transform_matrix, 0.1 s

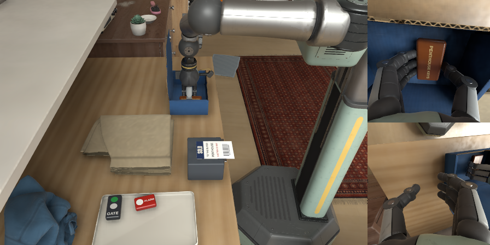R 498 -288 146, -2 26 -97, -9 96 26, 36, tips 0 -28 145, 23 27 147, 0 26 147, -23 26 147. L 496 -24 21, 0 0 -100, -11 99 0, 48, tips 0 34 145, 23 -32 146, 0 -32 146, -23 -32 146. Base. Camera 387 973 721, 10 -76 -64, -99 -12 -1
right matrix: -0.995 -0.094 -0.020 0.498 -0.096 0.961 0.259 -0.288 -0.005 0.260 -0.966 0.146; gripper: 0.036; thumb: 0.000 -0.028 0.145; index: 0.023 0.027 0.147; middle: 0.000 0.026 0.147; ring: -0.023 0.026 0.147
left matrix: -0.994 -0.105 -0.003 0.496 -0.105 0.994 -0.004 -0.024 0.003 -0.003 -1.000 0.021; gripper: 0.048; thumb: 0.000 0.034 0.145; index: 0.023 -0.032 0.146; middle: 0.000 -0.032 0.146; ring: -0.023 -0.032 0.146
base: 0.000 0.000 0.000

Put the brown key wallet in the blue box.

right matrix: -0.995 -0.094 -0.020 0.498 -0.096 0.961 0.260 -0.288 -0.005 0.260 -0.965 0.146; gripper: 0.037; index: 0.023 0.026 0.147; middle: 0.000 0.026 0.146
left matrix: -0.994 -0.106 -0.002 0.496 -0.106 0.994 -0.003 -0.024 0.003 -0.003 -1.000 0.021; gripper: 0.034; thumb: 0.000 0.030 0.144; index: 0.023 -0.029 0.146; middle: 0.000 -0.030 0.146; ring: -0.023 -0.030 0.146
